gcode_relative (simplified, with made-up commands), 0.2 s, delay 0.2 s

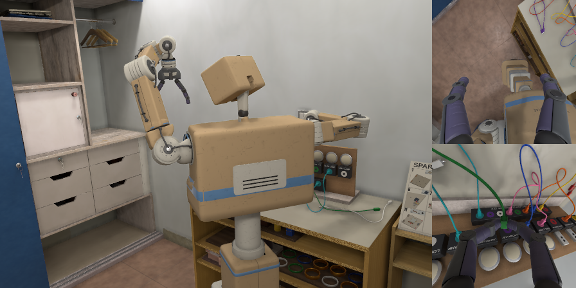R 391 -474 204, 50 -18 -85, 72 63 29, 7, tips 0 -12 146, 0 11 146. L 334 197 588, 15 -1 -99, 0 -100 1, 126, tips 0 75 146, 0 -74 147. Base. Camera -1090 442 741, 93 -28 -23, -30 -95 -5

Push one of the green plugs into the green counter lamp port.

T1 G91 G1 X3.1 Y-33.0 Z-10.1 A-5.7 B4.0 C-3.9 S0.0
T1 M100 (thumb) 0.0 6.1 -4.0
T1 M100 (index) 0.0 -9.0 -6.0
T2 G91 G1 X0.0 Y0.4 Z-0.1
